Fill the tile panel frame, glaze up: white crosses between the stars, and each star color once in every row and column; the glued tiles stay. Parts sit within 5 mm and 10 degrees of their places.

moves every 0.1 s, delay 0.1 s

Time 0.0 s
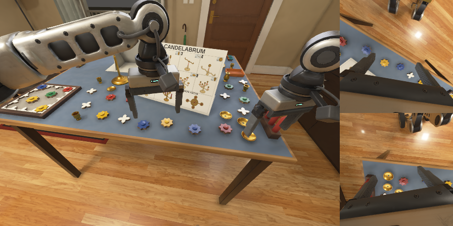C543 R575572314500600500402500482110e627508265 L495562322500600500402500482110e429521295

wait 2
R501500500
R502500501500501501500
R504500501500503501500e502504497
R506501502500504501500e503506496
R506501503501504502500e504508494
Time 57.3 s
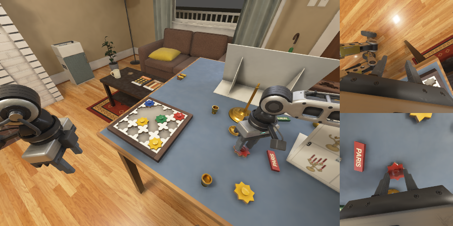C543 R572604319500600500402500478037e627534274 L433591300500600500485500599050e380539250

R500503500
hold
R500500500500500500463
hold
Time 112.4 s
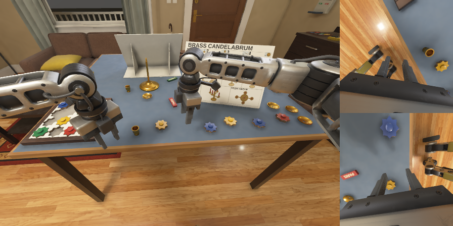C543 R520587343500600500521500402050e582533318 L456587314500600500564500577034e393531274

B449504417
B449504417
B450504417
B450504418
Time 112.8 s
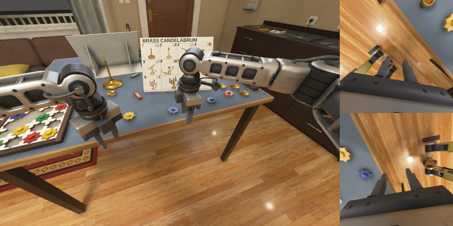C543 R520587343500600500521500402050e582533318 L456587314500600500564500577034e393531274

B451503420
B452503422
B454503425
B456503428
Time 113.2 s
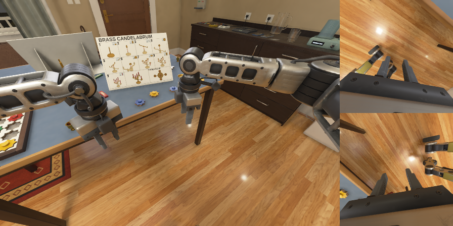C543 R520587343500600500521500402050e582533318 L456587314500600500564500577034e393531274

B458503432
B460503436
R499499500 B463502440
B466502444
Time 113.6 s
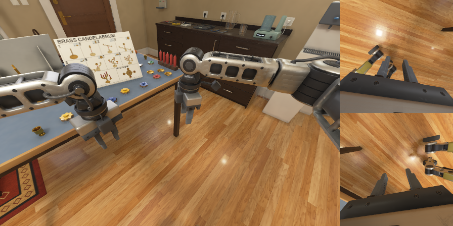C543 R520587343500600500521500402050e583533317 L456587314500600500564500577034e394532275

B470501449
L499500500 B473501455
B476501461
R499501500 B479501467
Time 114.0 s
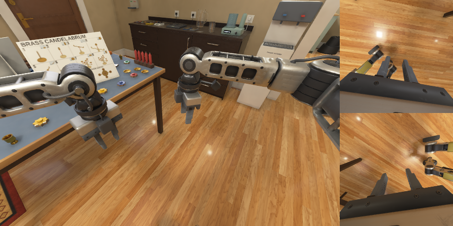C543 R520587343500600500521500402050e584533316 L456587314500600500564500577034e394532275

B483500473
B487500479
R500500501 B492500486
R499500501 L499500500 B496500492
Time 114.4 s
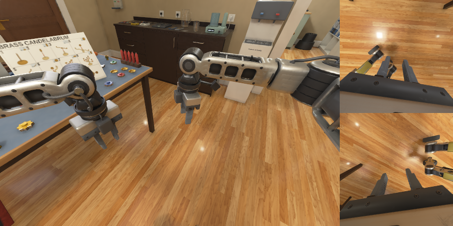C543 R519587343500600500521500402050e584533314 L456586314500600500564500577034e395531275

hold
hold
hold
hold
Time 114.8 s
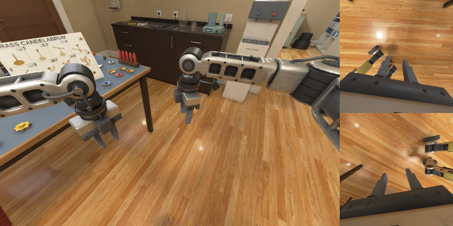C543 R519587343500600500521500402050e585533313 L456586314500600500564500577034e395531275

hold
B503500498
B509500494
B517500490
B524500485
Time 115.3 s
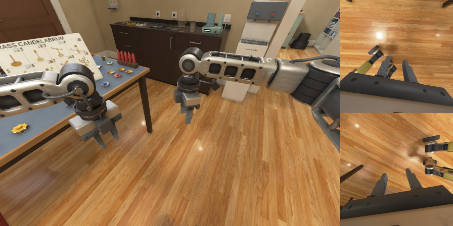C543 R519587343500600500521500402050e585533313 L456586314500600500564500577034e395531274

B531499481
B537499477
B543499473
B549499470
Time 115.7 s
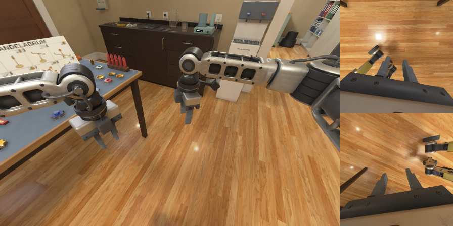C543 R519587343500600500521500402050e584533312 L456586314500600500564500577034e395531272

B554498467
L501500501 B558498464
R501500500 B561498461
R501500500 B565498459
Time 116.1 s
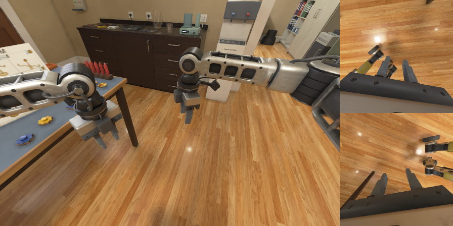C543 R519587343500600500521500402050e584533311 L456586314500600500564500577034e395531270

B567497458
B569497457
B570497456
B571497456
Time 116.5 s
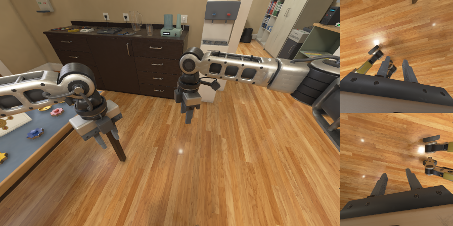C543 R520587343500600500521500402050e584533311 L456586314500600500564500577034e395531269

B571497456
B570497457
B568498458
B565498459
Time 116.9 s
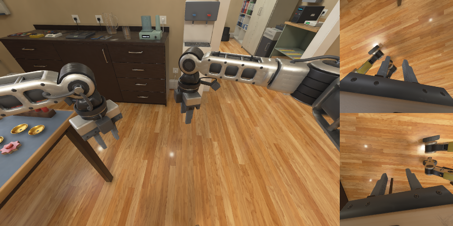C543 R520587343500600500521500402050e584533311 L456586314500600500564500577034e395531270

B561498461
B558498464
B554498467
B549498470
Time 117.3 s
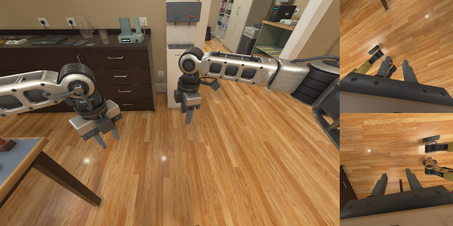C543 R520587343500600500521500402050e585533311 L456586314500600500564500577034e395531271

B543499473
B537500477
B530500481
B524499485
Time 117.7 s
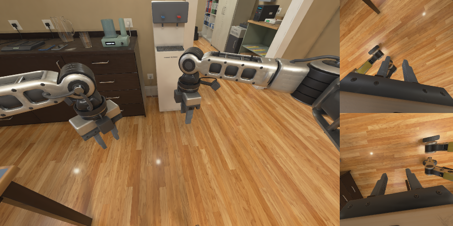C543 R520587343500600500521500402050e585533312 L456586314500600500564500577034e395531273

R499500500 L500500499 B517499489
R499500500 B510500494
L499500499
hold
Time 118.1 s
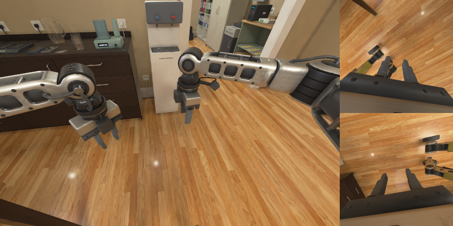C543 R519587343500600500521500402050e585533313 L456587314500600500564500577034e395531275

hold
hold
hold
B501500501
B504500503
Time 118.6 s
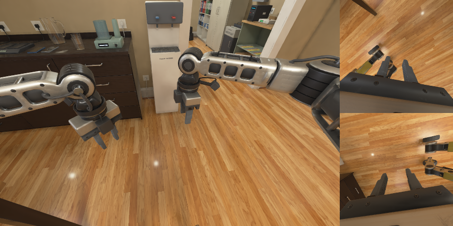C543 R519587343500600500521500402050e585533313 L456586314500600500564500577034e395531275

B508500506
B512500509
B516500511
B520500514
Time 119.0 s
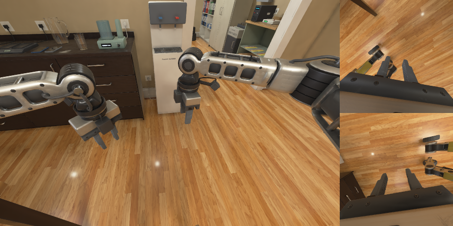C543 R519587343500600500521500402050e585533312 L456586314500600500564500577034e396532275

B524501517
B527501520
R499500500 B530501522
B533500525
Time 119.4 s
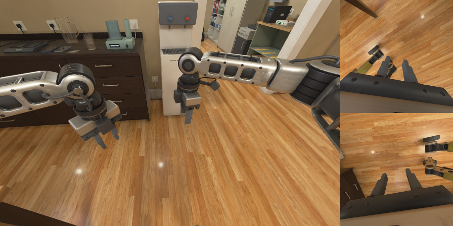C543 R519587343501600500521500402050e586533311 L456586314500600500564500577034e396531274

B537500527
B540501529
L499500500 B544502532
B547502534
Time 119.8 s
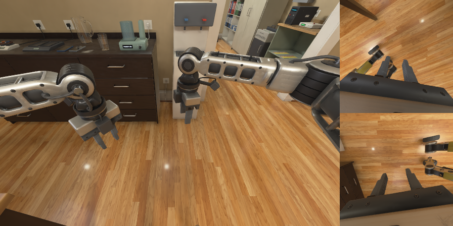C543 R519587343500600500521500402050e586533310 L456586314500600500564500577034e396531274

B549502536
B552502538
B555502541
B558502542
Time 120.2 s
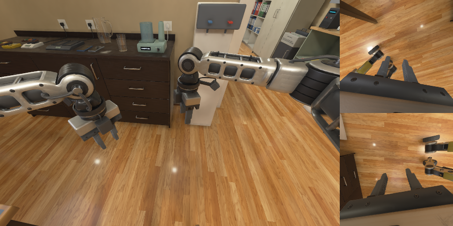C543 R519587343500600500521500402050e587533309 L456586314500600500564500577034e396531274

B560502544
B562502546
R499500500 B564503547
B566503548
